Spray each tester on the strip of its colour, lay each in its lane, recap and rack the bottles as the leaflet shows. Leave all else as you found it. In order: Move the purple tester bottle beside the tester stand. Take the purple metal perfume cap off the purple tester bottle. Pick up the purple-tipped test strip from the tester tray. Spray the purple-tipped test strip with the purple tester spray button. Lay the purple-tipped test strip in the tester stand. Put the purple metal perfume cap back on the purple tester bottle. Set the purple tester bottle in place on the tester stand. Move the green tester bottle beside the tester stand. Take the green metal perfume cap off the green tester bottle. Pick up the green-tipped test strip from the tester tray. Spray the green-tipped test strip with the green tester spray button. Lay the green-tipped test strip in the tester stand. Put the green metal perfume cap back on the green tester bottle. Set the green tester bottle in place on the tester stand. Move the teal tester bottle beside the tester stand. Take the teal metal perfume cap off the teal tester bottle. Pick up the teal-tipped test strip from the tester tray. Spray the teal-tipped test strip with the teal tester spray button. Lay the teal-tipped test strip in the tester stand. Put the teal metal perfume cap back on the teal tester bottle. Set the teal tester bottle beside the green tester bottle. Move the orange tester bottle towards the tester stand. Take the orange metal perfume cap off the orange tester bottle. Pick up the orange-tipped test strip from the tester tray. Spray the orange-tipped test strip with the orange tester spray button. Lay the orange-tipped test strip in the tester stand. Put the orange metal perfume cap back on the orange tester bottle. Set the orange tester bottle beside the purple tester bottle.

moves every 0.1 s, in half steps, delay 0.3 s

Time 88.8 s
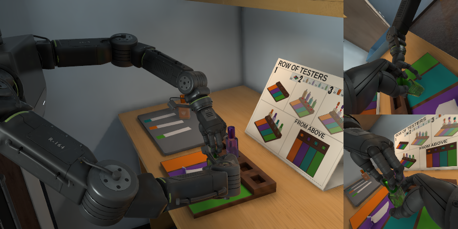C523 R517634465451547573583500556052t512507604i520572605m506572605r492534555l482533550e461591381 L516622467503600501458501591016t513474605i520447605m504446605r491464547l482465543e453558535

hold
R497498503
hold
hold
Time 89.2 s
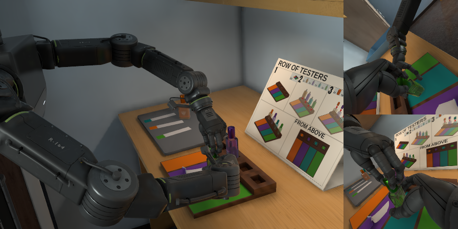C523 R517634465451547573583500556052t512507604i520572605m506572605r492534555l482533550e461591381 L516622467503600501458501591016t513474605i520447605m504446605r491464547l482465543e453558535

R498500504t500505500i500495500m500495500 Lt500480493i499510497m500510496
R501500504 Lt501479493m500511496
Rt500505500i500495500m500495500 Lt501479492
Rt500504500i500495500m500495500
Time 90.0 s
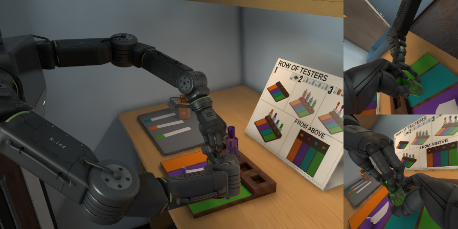C523 R518635466451547573583500556039t513513604i520565605m505565605r492534555l482533550e461591382 L516622467503600501458501591015t512474605i520447605m505445606r491464547l482465543e453558535

Rt500501500i501500500m500499500
Rt501508499i500497500m500497499r500500499l500500499
Rt501516496i499493498m499493497r500500497l500500498
Rt502521495i499490498m499490497 Li498510496
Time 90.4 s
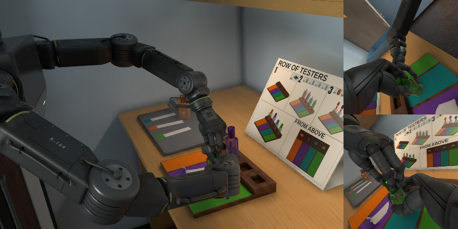C523 R518635466451547573583500556033t513515605i520561605m506560606r492534555l482533550e461591382 L516622467503600501458501591015t512474604i520447605m505445606r491464547l482465543e453558535

R497498500l501500498 L497496500
Rt501521495i499489498m500489497r500500498l501501498 L497490500
Rr500500498 L497480500
Rt501521494r500500498l500500498 L497470500
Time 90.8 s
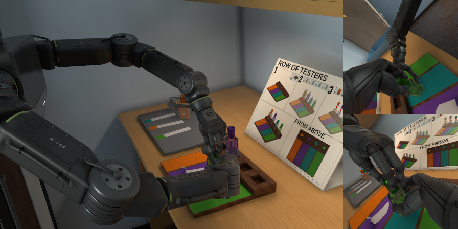C523 R518635466451547573583500556030t513517604i520560605m505560605r492534553l482533548e461591382 L516622467503600501458501591015t512474604i520447605m505445606r491464547l482465543e453558535

L499456501e503472500
Rr500500498l500500498 L497450503e501470504
Re503500506 L497454503
L496464501t503479493m500512495
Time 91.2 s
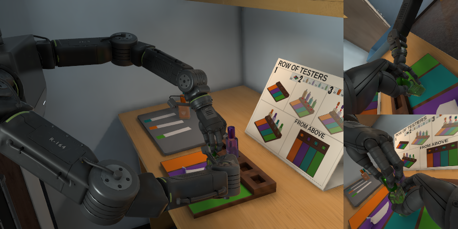C523 R518635466451547573583500556030t513517604i520560605m505560605r492534551l482534546e461591382 L516619467503600501458501591015t512474604i520447605m505445606r491464547l482465543e453555536

Rr500501498l500501499 L497476500
hold
hold
hold
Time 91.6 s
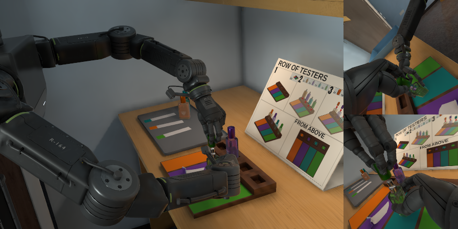C523 R518635466451547573583500556030t512518604i520560605m505560605r492534549l482534544e461591382 L516612467503600501458501591015t512474605i520448605m505445606r491464547l482465543e453550537

Rr499501499l500501499
Lt504479492
L497500503
L496500504
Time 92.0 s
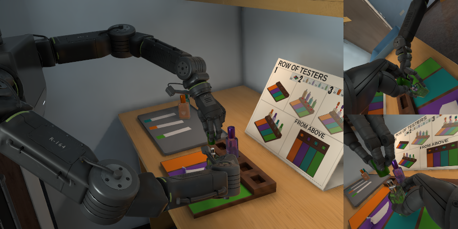C523 R518635466451547573583500556030t512518604i520560605m505560605r492535547l482535543e461591382 L516611467503600501458501591015t512474605i520448605m505445606r491464547l482465543e453550537

hold
hold
hold
Rt501516496i499492498m500492497 L494492500
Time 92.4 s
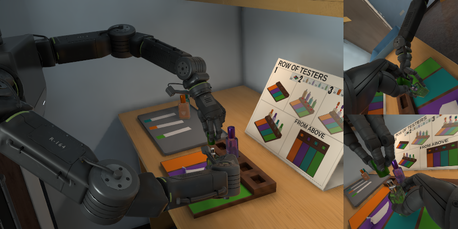C523 R518635466451547573583500556030t512518604i520560605m505560605r491535547l482536543e461591382 L516612467503600501458501591015t513474605i520447605m505446606r491464547l482465543e453550537

R499498499t500505499i500497499m500497499 L487486498500504500500t502481494m500511496
Rt500499500i500501500m500501500 L468486492501512499500t502482494i498509497m500510496
R499496499t500499500i500501500m500501500 L447492484501522499500t502483494
R499496499t500499500i500502500m500502500 L423498476501528499500
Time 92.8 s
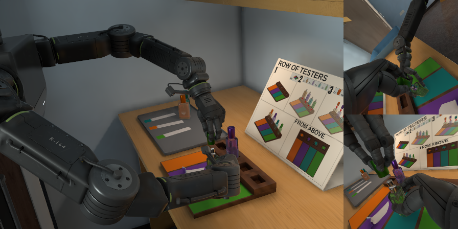C523 R518635466451547573583500556030t512517604i520560605m506560605r491535547l482536543e461591382 L516611467503600501458501591015t513474605i520447605m505446606r491464547l482465543e453550537

R502494496t500498500i500502500m500502500 L409504469501532499500i498508497m501509496
R509486483t500495500i500505500m500506500r500500501l500499501 L415522473501532499500t502483494
R520478468t500491500i500509500m500509500r500498503l501498502 L430546477501526499500t501483495i499508498e497524506
R527468453499500499500t500493500r500499505l501497503 L455582487501518501500t501483495m499508497e502544490
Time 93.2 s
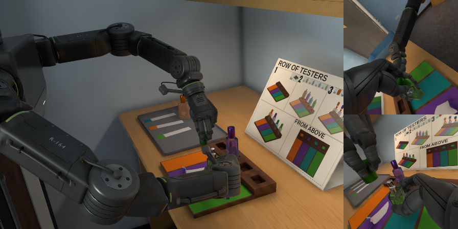C523 R518634466451547573583500556035t512515604i520562605m506562606r491535547l482536543e461591382 L507610464504600501470500595016t513474605i520447605m505446606r491464547l482465543e452549541

R530466447493500495500t500505500i500496500m500495500r500499508l501498507 L478610493t500488497i499505499m499506498e504562480
R525464447483498488500t500507500i500495500m500495500 L490620498e502572476
R515468451474498481500m500494500 L494616500t501486496i499506498
R506466454467498476500t500505500i500495500m500494500 L496592501t501484495i499507498m500507497
